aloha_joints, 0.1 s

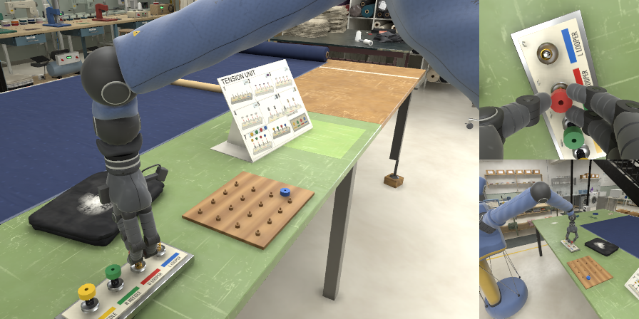R joints -49 133 32 98 -62 23 -15, 770 -497 931, 0 0 -100, -85 53 0, 17, tips 0 -21 176, 15 18 177, -15 19 177. Torso joints 615. Base. Camera 358 16 1422, 31 -85 -43, -94 -35 0
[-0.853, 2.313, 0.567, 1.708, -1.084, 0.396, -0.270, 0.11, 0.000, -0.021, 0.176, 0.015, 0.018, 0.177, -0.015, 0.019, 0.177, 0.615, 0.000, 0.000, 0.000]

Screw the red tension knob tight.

[-0.873, 2.290, 0.611, 1.705, -1.120, 0.379, 0.131, 0.01, 0.000, -0.014, 0.174, 0.015, 0.014, 0.176, -0.015, 0.015, 0.176, 0.615, 0.000, 0.000, 0.000]
